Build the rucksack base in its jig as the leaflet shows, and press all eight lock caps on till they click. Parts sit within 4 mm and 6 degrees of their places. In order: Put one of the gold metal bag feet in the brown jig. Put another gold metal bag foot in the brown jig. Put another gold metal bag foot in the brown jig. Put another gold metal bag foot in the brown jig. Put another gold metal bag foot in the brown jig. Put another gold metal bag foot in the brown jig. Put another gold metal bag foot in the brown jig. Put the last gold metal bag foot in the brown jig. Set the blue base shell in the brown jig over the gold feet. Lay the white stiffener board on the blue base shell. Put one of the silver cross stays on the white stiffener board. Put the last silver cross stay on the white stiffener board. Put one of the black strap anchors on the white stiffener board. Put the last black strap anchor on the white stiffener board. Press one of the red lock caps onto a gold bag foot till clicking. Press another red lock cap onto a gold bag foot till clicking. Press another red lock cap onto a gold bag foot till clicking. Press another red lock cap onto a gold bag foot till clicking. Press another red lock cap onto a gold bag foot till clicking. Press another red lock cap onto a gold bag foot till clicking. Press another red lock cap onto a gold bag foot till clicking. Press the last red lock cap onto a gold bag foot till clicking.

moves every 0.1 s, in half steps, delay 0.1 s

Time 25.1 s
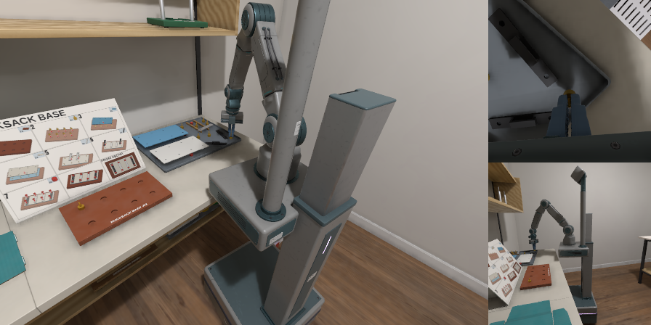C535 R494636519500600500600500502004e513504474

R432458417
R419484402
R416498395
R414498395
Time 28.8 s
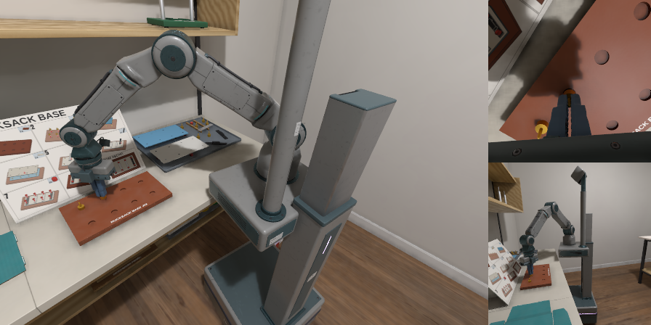C535 R391637395500600500600500502004e459525404

hold
hold
R500502500500500500514
hold
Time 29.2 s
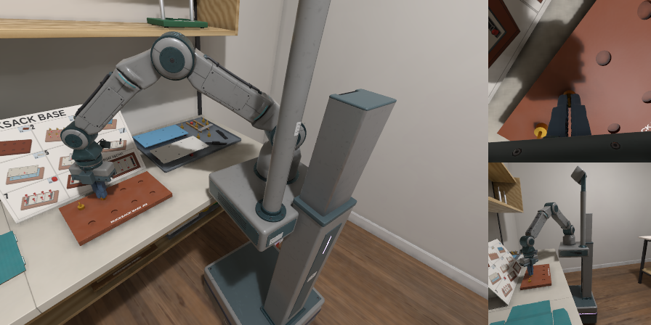C535 R390639395500600500600500502006e459525404

hold
hold
R502486502
R504462504
R516452529
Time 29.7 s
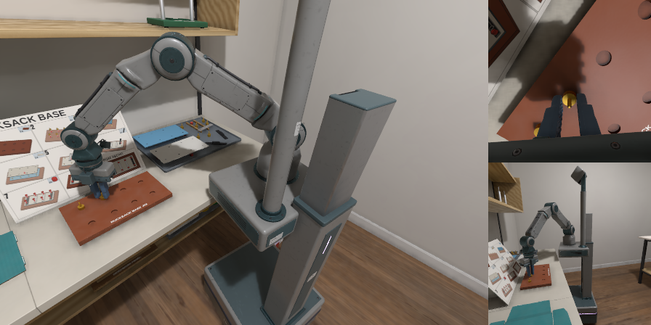C535 R390638395500600500600500502018e459525404

R537464569
R554482602
R563492617
R565496617500500498503
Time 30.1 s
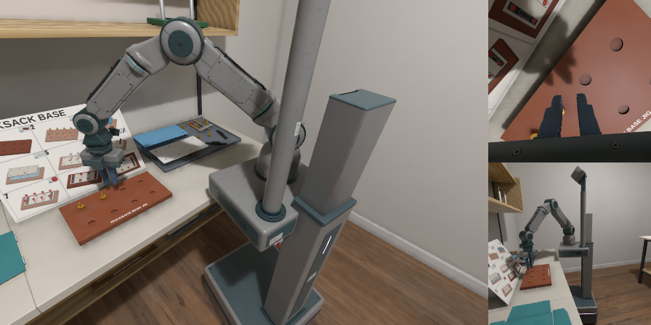C535 R397631408499600500600501502018e465516411

R563498617
R563500617
R563500619
R563498619
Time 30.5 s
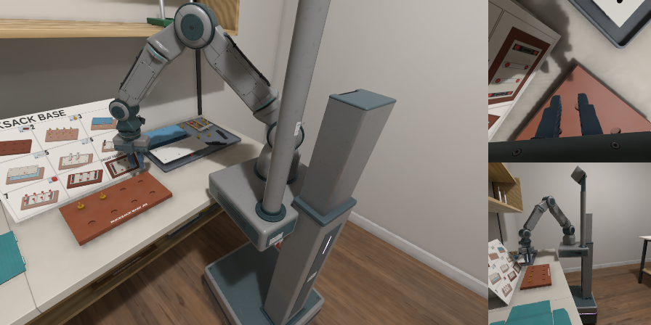C535 R411630432500600500600500502021e471509424

R563498617
R563498617
R565500617e535490569
R563500619
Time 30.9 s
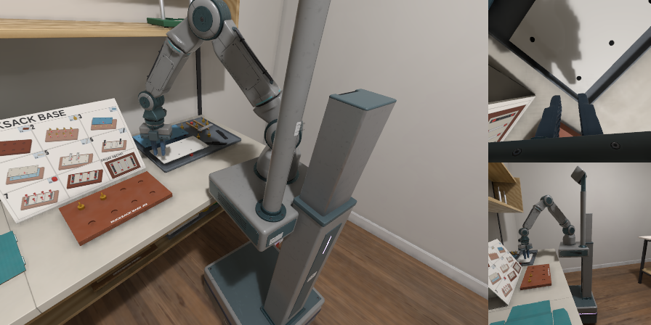C535 R424630456500600500600500502021e478505437

R563500619
R563500617
R563500617
R563498617
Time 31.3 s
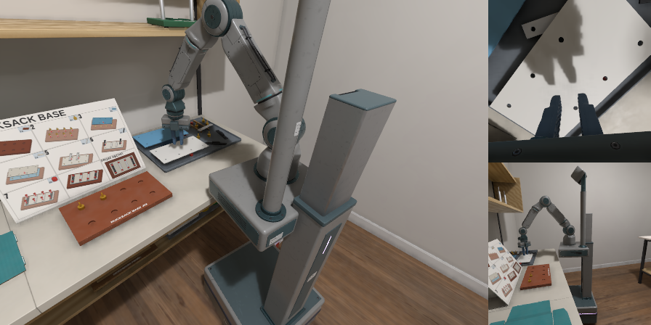C535 R438630480500600500600500502021e485504450

R563498617
R563500617502502500500
R563500619
R562502613
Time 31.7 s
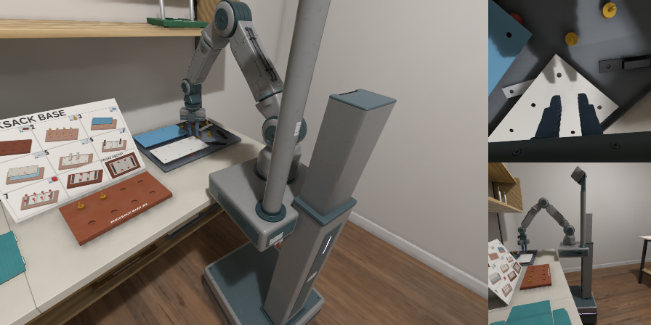C535 R451630504500600500600500502021e492506463

R556504605
R544512582
R526524552
R512526523
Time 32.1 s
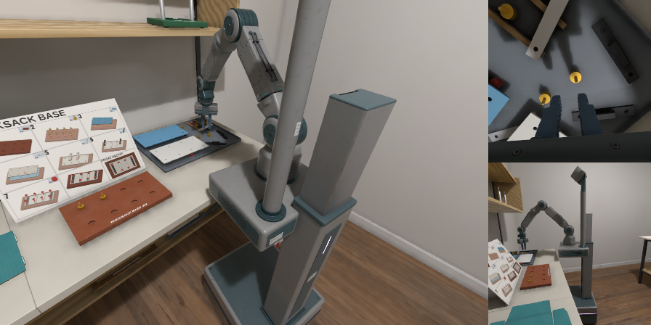C535 R463631525500600500600500501021e498511474

R505514508
hold
hold
hold
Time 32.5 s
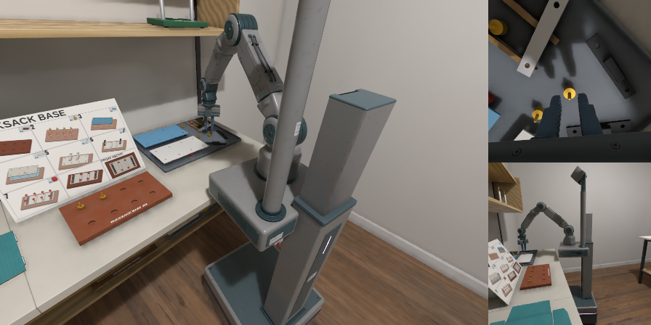C535 R465634529501600500600499501021e498513477

R498514496500500502500
R498526494
R500534494
R500530496500498500500
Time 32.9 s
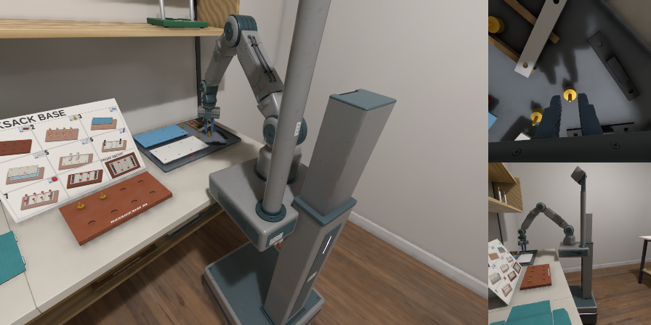C535 R464638528500600500600500501021e498514478

R500518498
R500506500
hold
R500500500500500500479
